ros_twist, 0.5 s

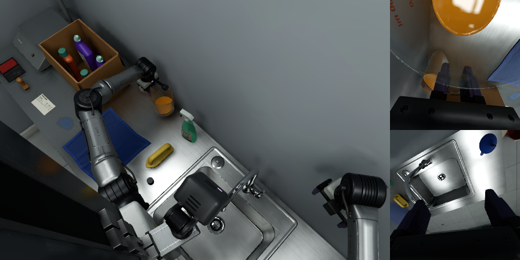R 550 -140 550, 0 0 -100, 0 -100 0, 94. L 351 749 158, -3 8 -100, -95 -31 0, 22. Base. Camera 156 -99 1386, 20 39 -90, 86 -50 -2

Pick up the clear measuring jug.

right_twist: {linear: {x: 0.000, y: 0.000, z: 0.000}, angular: {x: 0.00, y: 0.00, z: 0.00}}
right_gripper: {position: 0.094}
left_twist: {linear: {x: -0.108, y: -0.051, z: -0.001}, angular: {x: -0.01, y: 0.00, z: 0.49}}
left_gripper: {position: 0.000}
cmd_vel: {linear: {x: 0.000, y: 0.000}, angular: {z: 0.000}}
